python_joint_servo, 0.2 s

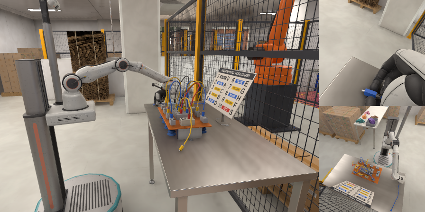R joints -6 67 51 -113 -86 118, 709 223 878, -28 4 -96, 15 99 0, 3, tips 25 48 155, 26 82 157, 9 61 105, -14 57 94, -30 56 84. Torso joints 588. Base. Camera 205 -1385 1368, 31 91 -28, 95 -32 -1
arm.servo_j([-0.107, 1.171, 0.882, -1.972, -1.500, 2.068])
arm.gripper.move(0.003)
arm.move_thumb(0.025, 0.048, 0.155)
arm.move_index(0.026, 0.082, 0.157)
arm.move_middle(0.009, 0.061, 0.105)
arm.move_ring(-0.014, 0.057, 0.094)
arm.move_little(-0.030, 0.056, 0.084)
torso.move(0.588)
base.move(0.000, 0.000, 0.000)

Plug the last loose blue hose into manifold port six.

arm.servo_j([-0.106, 1.174, 0.884, -1.973, -1.499, 2.067])
arm.gripper.move(0.000)
arm.move_thumb(0.025, 0.052, 0.153)
arm.move_index(0.027, 0.078, 0.154)
arm.move_middle(0.009, 0.061, 0.100)
arm.move_ring(-0.014, 0.057, 0.090)
arm.move_little(-0.029, 0.057, 0.080)
